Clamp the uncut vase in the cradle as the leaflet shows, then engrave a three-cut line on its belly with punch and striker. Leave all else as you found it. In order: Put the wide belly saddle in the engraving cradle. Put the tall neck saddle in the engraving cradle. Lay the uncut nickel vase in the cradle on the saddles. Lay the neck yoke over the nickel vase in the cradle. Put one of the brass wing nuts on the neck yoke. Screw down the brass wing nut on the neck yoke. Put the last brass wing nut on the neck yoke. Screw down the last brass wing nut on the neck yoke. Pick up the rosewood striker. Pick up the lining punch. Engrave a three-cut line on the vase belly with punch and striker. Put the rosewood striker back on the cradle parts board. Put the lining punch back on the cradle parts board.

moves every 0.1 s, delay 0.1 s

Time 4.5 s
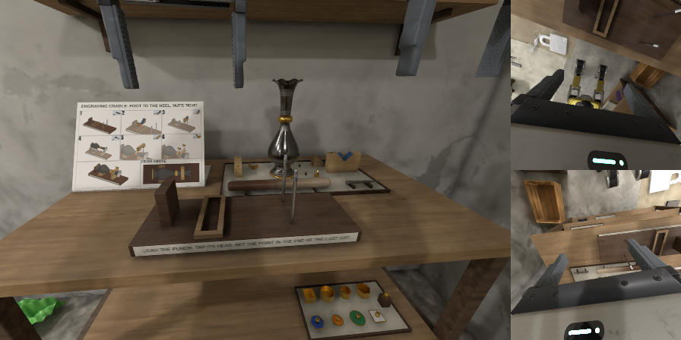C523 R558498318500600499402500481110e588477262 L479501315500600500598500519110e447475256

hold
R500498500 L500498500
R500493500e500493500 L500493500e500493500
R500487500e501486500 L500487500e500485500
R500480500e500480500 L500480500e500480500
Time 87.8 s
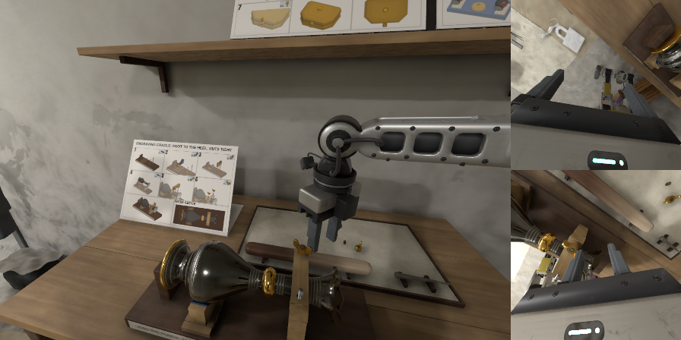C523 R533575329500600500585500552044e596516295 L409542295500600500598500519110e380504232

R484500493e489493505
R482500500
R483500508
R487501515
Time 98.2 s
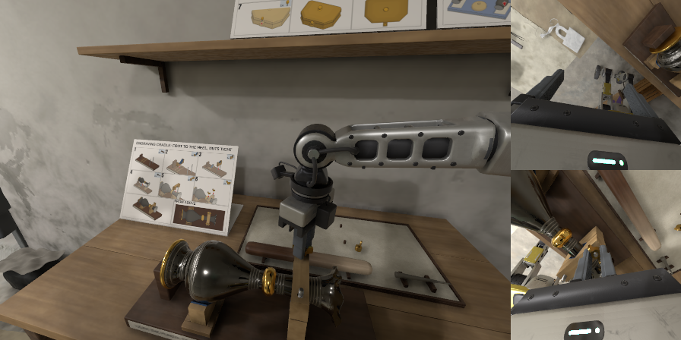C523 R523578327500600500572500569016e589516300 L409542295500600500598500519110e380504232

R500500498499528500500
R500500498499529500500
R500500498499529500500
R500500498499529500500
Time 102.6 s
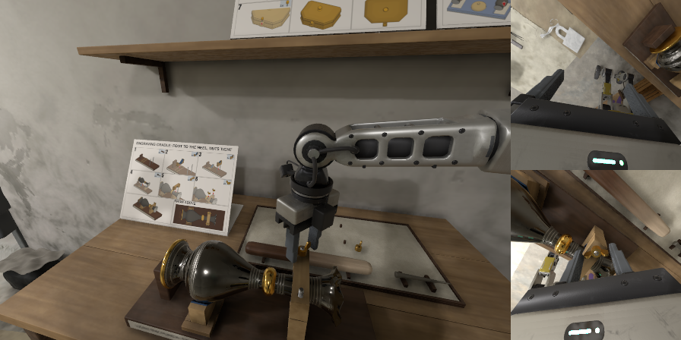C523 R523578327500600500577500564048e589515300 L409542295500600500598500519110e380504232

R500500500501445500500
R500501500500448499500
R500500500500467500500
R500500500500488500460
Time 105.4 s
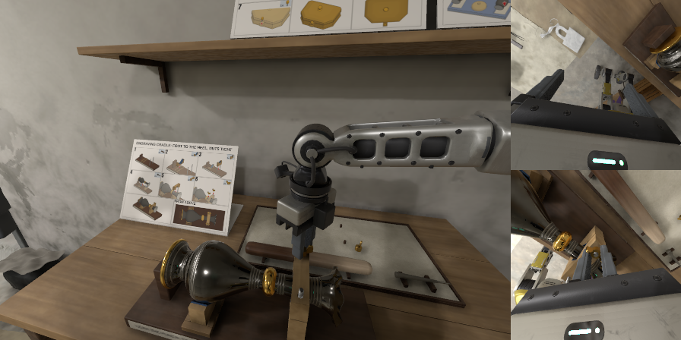C523 R523578327501600500578500563019e588515300 L409542295500600500598500519110e380504232

hold
R500500499500505500525
hold
hold
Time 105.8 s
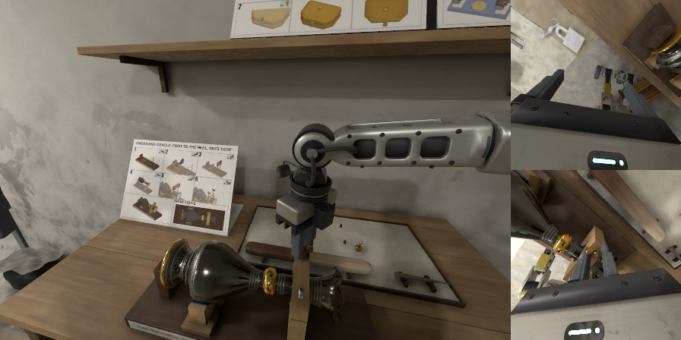C523 R523578327500600499579500561037e589515300 L409542295500600500598500519110e380504232

hold
hold
hold
R501487500
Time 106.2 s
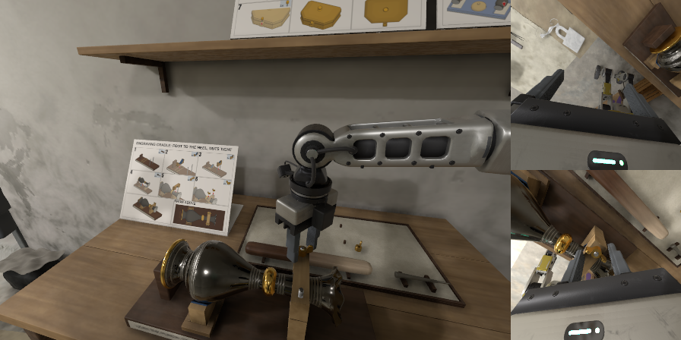C523 R523578327500600500581500559044e589515300 L409542295500600500598500519110e380504232

R504476503500498500488
R517480513500489500500
R533492524500478500500
R543504532500469500500e520511491
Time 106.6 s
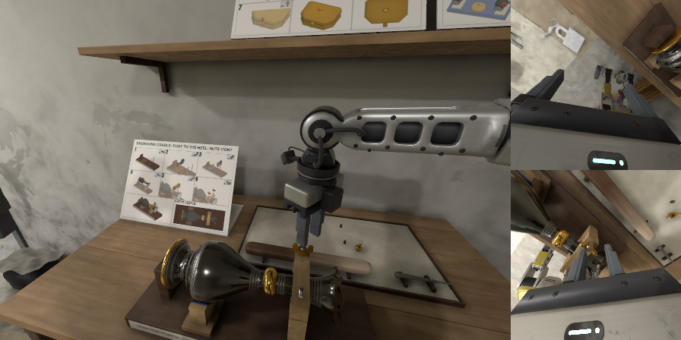C523 R528571331501600500574500567032e591514298 L409542295500600500598500519110e380504232

R546512534500462500500e518513492
R544516532500459500500
R542518530501458499500
R540521529501458499500
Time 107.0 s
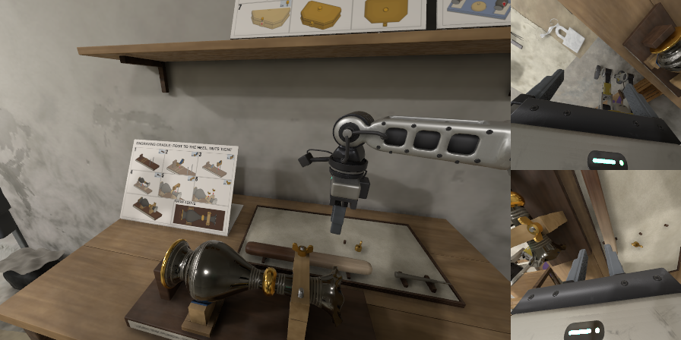C523 R547576344500600500527501596032e598520295 L409542295500600500598500519110e380504232

R539523529501458500500
R539526529500458500500
R540529529500459499500
R538531528501463499500
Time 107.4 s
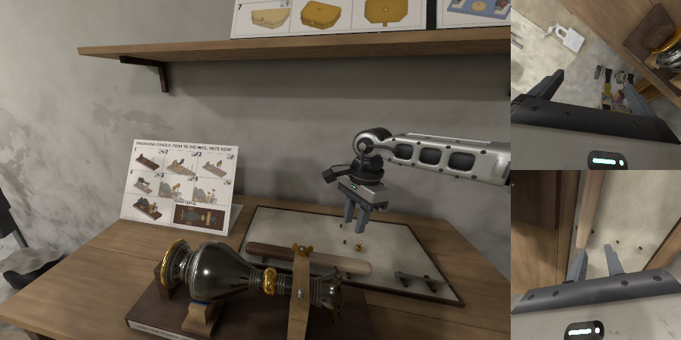C523 R564587357500600500467500594032e601527295 L409542295500600500598500519110e380504232

R534531525501469500500
R522528517501479500500e494510506
R510523508501489499500
R502513503
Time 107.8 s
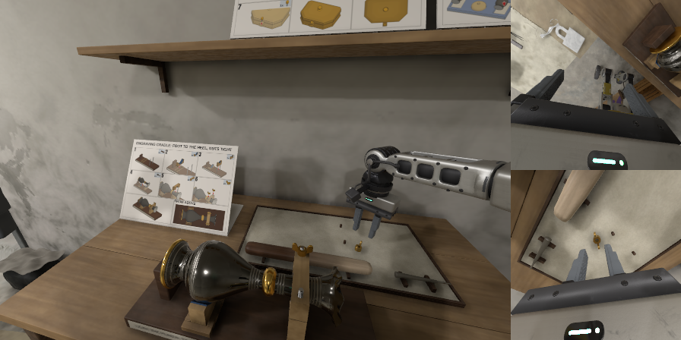C523 R576599366500600500434500575032e599533298 L409542295500600500598500519110e380504232

R499505501
hold
hold
hold
R499508500500499501495
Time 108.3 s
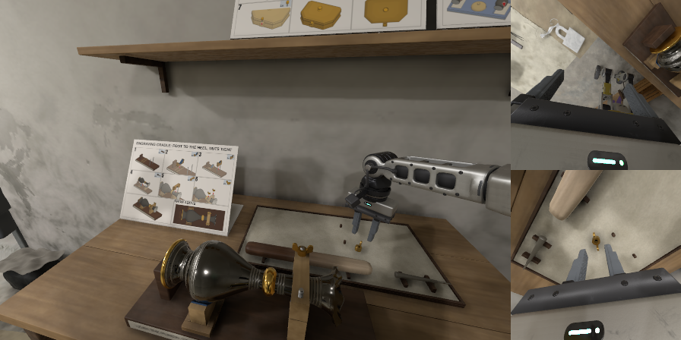C523 R576601366501600501432500574032e598534298 L409542295500600500598500519110e380504232

R498516500
R498521500
R498521500
R499520500
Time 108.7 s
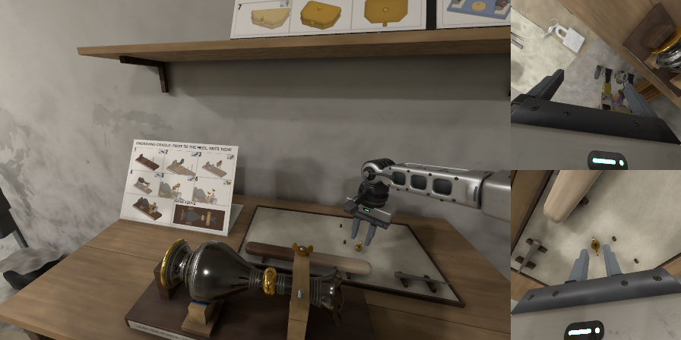C523 R576607366500600500432499573027e597536299 L409542295500600500598500519110e380504232

R499515500500499500500
R499508500
R500503500
hold
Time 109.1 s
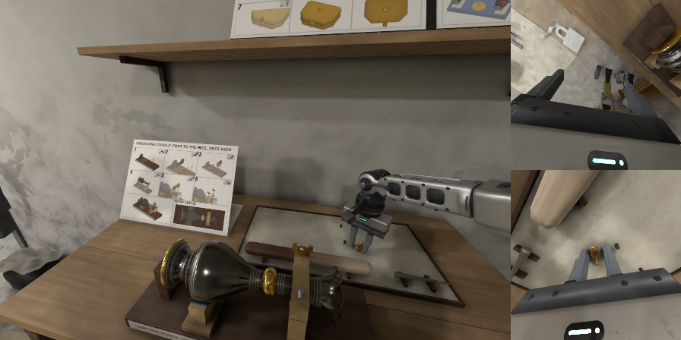C523 R575613366500600500431500572027e596539300 L409542295500600500598500519110e380504232

hold
R500500500500500500473
hold
hold
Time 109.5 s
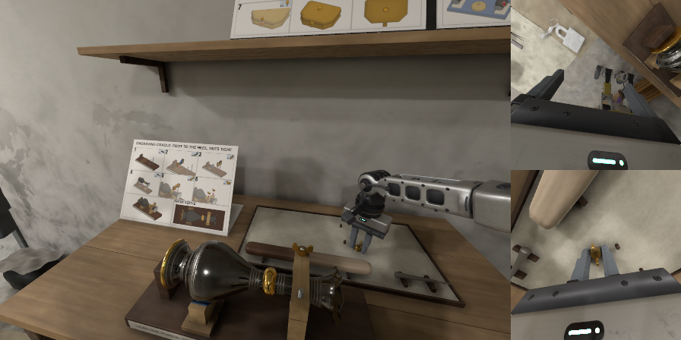C523 R575614366500600500431500572017e596539300 L409542295500600500598500519110e380504232

hold
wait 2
R500487500
R499473498
R491463489500498500500
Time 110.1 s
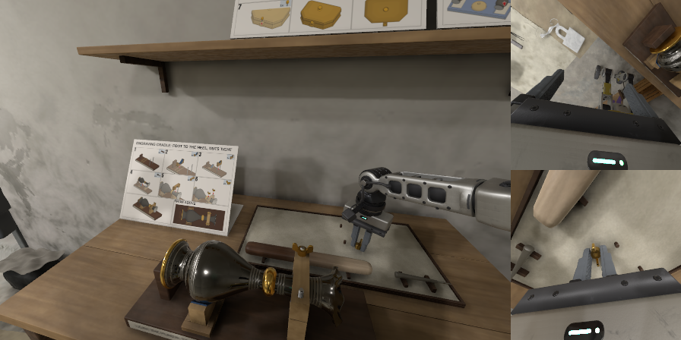C523 R575610366500600500431499572017e597539299 L409542295500600500598500519110e380504232

R482460477500495500500
R474462466499492500500
R469467459499490500500e514483485
R466470456499489500500
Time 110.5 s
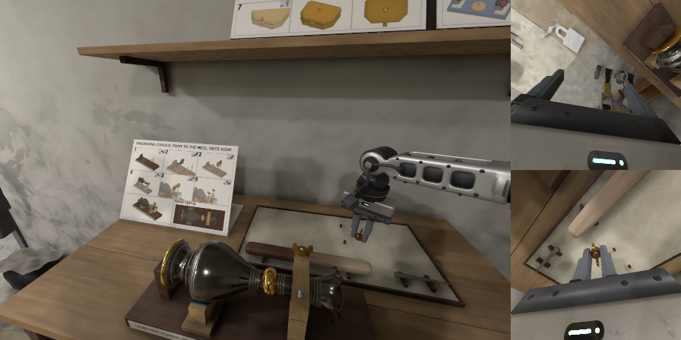C523 R567594355500600501425499566017e603532294 L409542295500600500598500519110e380504232

R466471455499488500500
R466471455499487500500
R464471456499487500500
R462472457499487500500
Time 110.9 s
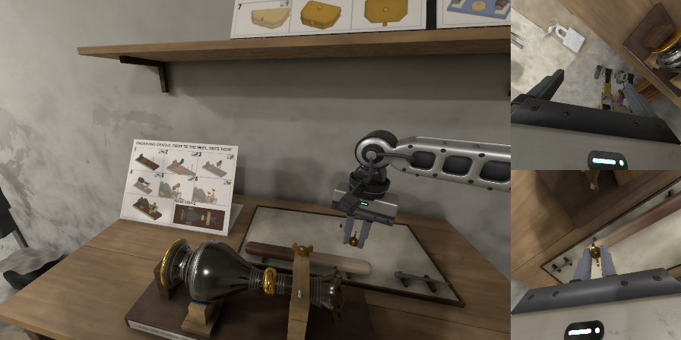C523 R552581336500600501414500551017e607526289 L409542295500600500598500519110e380504232

R459474458499487500500e489483506
R455476461499487500500e482480511
R453478463499488500500e475479515
R453481466499489500500
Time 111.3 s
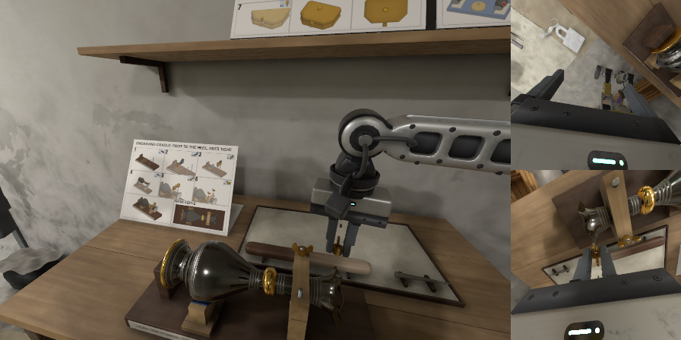C523 R534570319500600501406500535017e602519291 L409542295500600500598500519110e380504232

R456485469499491501500
R468496478499494501500
R481506488
R492507495
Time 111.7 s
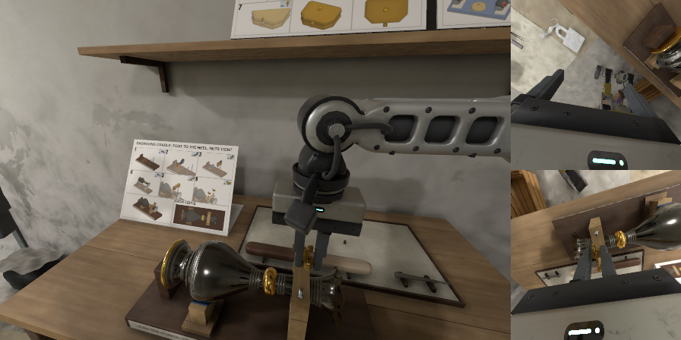C523 R519566308500600500403500524017e591513298 L409542295500600500598500519110e380504232

hold
hold
hold
hold
R499506496
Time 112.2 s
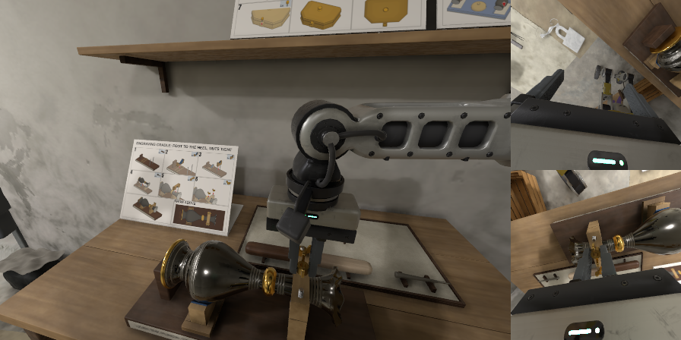C523 R518568307500600500403500524017e589513299 L409542295500600500598500519110e380504232

R498512492500499500500
R499514492
R500512495
R500508498
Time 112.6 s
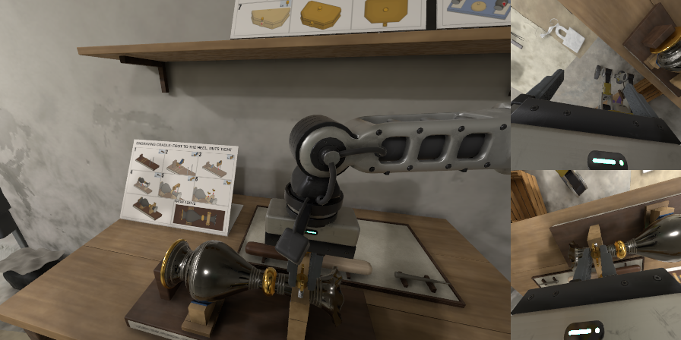C523 R517573305500600500403500523017e589515300 L409542295500600500598500519110e380504232

hold
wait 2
R500501500
R500503500
R500505500
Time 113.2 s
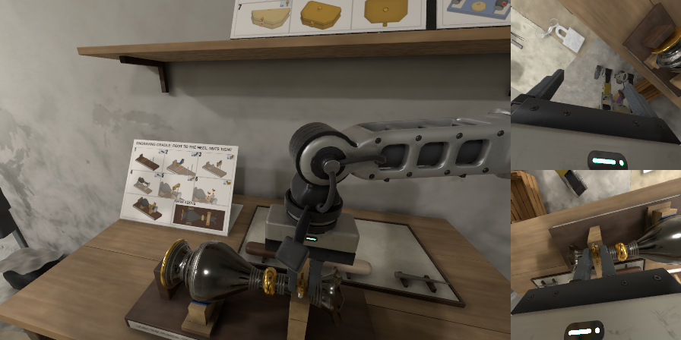C523 R517574305500600500403500523017e589516300 L409542295500600500598500519110e380504232

R500505500e499499500
R500506499e498499500
R500505500
R500504499500500500500
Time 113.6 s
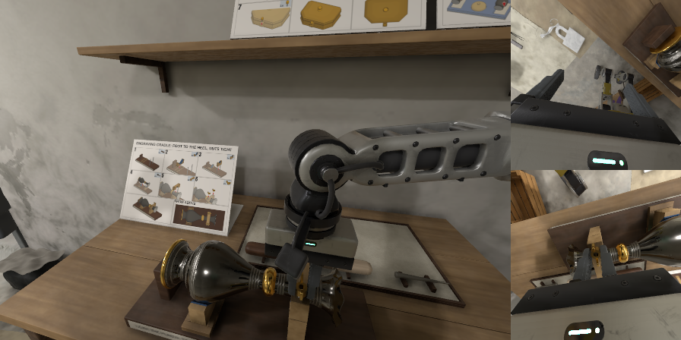C523 R517576305500600500403500523017e589516300 L409542295500600500598500519110e380504232

R500502499
hold
hold
R500501499500512500500
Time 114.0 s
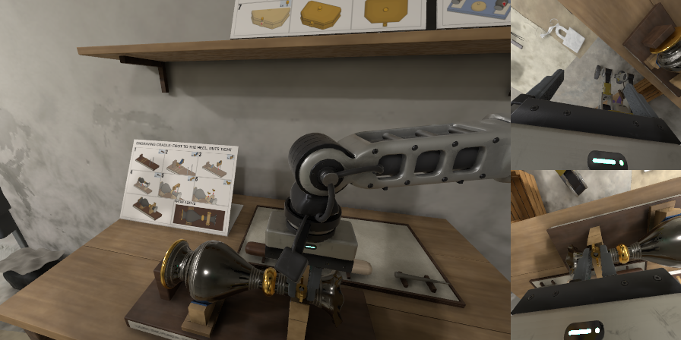C523 R517577305500600500403500523017e589516300 L409542295500600500598500519110e380504232

R500501499500524500500
R500501499500534500500
R500501499500539500500e499493498
R500501499500539500500
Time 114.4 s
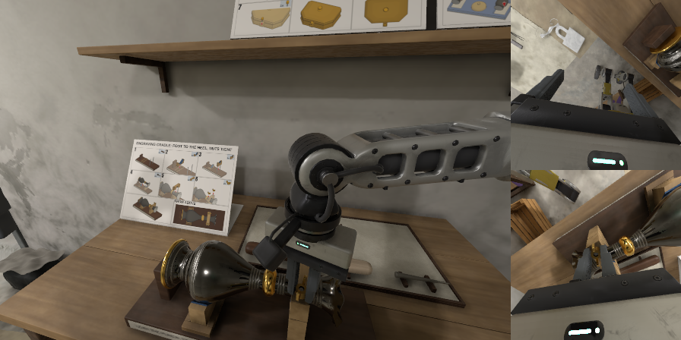C523 R517577305500600501418500557017e589515300 L409542295500600500598500519110e380504232

R500501499500535500500
R500501499500522500500
R500501499500508500527
hold
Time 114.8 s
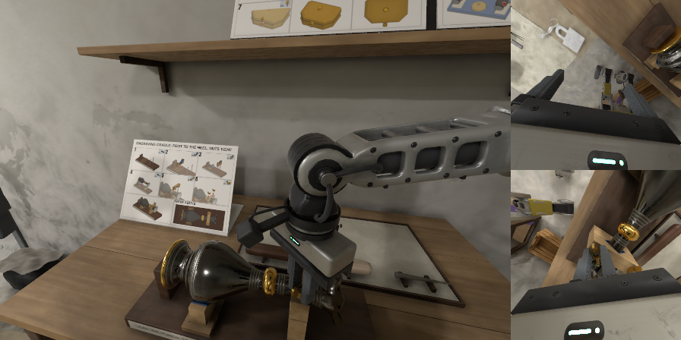C523 R517577305501600501447500585017e588513299 L409542295500600500598500519110e380504232

hold
hold
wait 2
R502494498500500501500
R505489496499500501500
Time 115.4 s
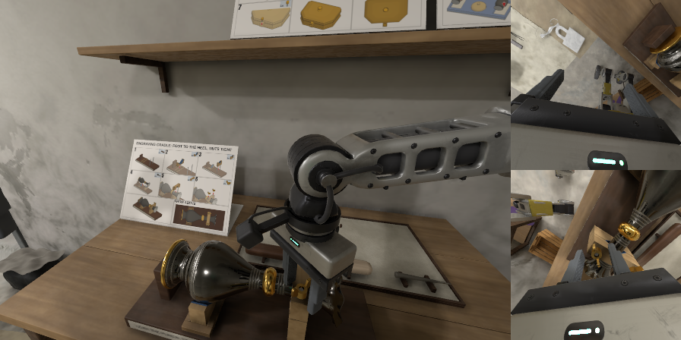C523 R517577304501600500447500585044e588513299 L409542295500600500598500519110e380504232

R511492497
R517497499
R518500497
R515501492
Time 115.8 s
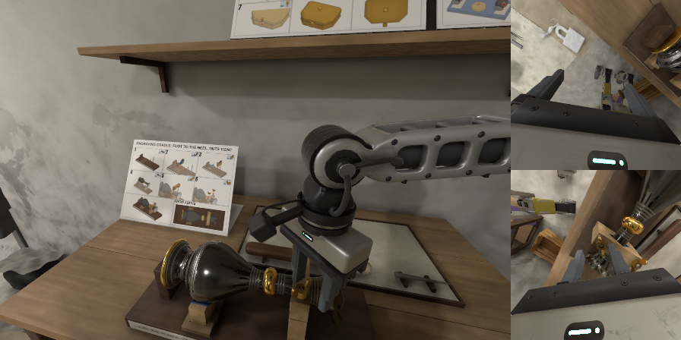C523 R522574303500600500447500585044e593514296 L409542295500600500598500519110e380504232

R508500487e509497492
R502500482
R494500482
R488501485
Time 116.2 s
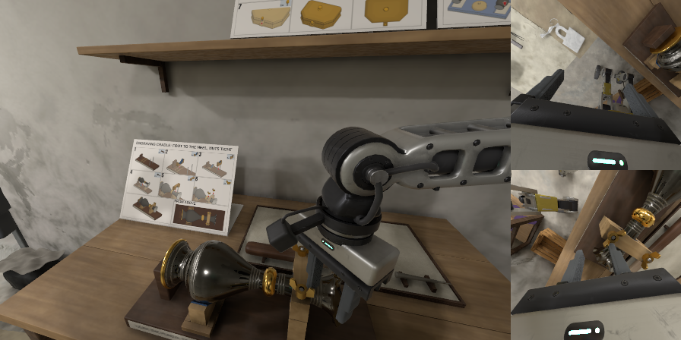C523 R526574299499600500448500585044e597513293 L409542295500600500598500519110e380504232

R483500490
R480500495
R482500504
R487500511
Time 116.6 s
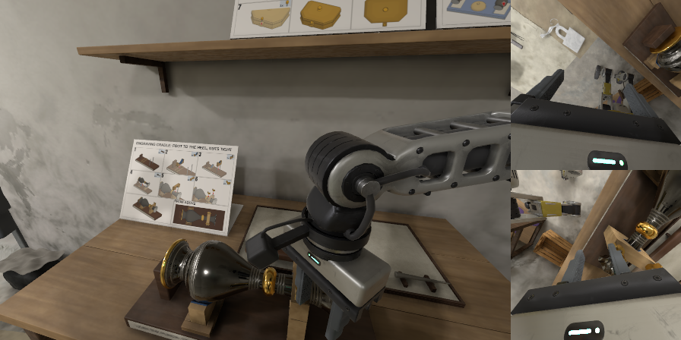C523 R518574295500600500447500585044e589510298 L409542295500600500598500519110e380504232

R494500515500500501500
R500500518
R509500518
R515501514
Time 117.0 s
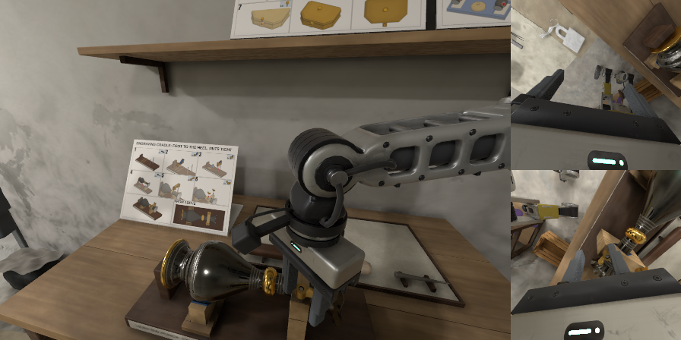C523 R517574300500600499447500585043e588511299 L409542295500600500598500519110e380504232

R519501508
R520501501e517503489
R515500493e514501490
R510500487e510500492
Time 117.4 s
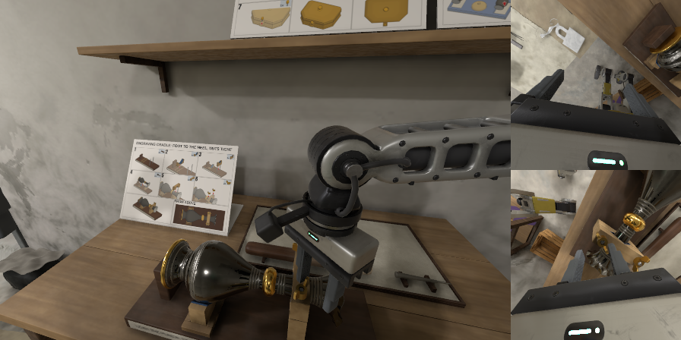C523 R523574303499600500447500585044e595514295 L409542295500600500598500519110e380504232

R503500483
R496500481
R488500484
R483500489
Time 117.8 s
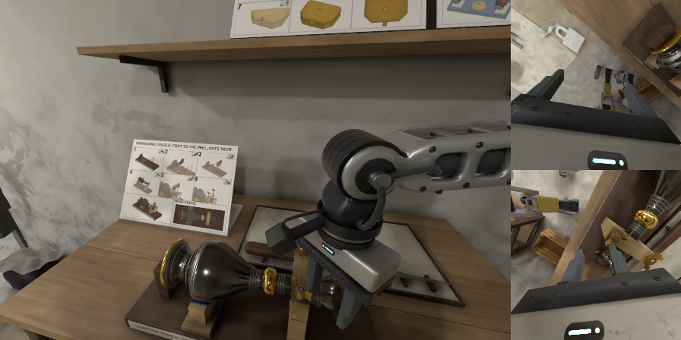C523 R525574297499600500448500585044e597513293 L409542295500600500598500519110e380504232

R481500495
R482500502
R486501510
R492501514
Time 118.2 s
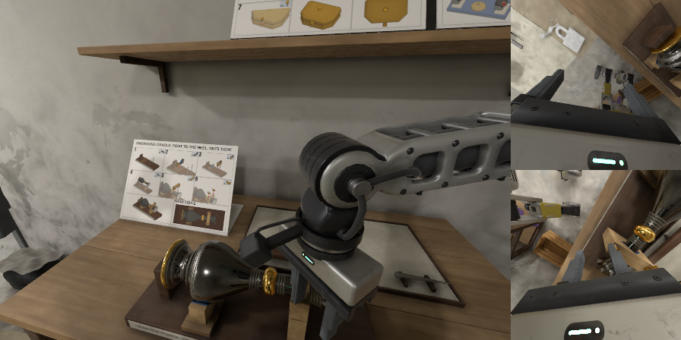C523 R518574295500600500448500585044e590511297 L409542295500600500598500519110e380504232

R500500517
R507500518
R514500515e513503493
R519501510
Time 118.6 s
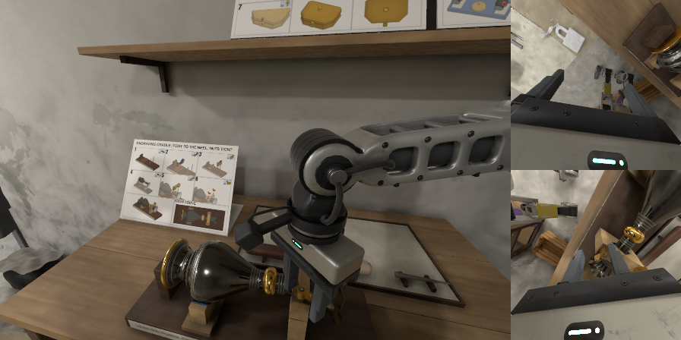C523 R517575301499600499447500585044e589512298 L409542295500600500598500519110e380504232

R520501502
R518501494
R511500488
R505500484
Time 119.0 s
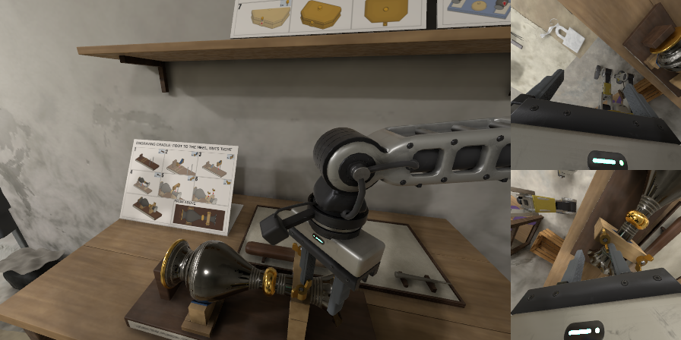C523 R524575302499600500447500585045e596514294 L409542295500600500598500519110e380504232

R497500482
R489500483
R483500488
R481500493
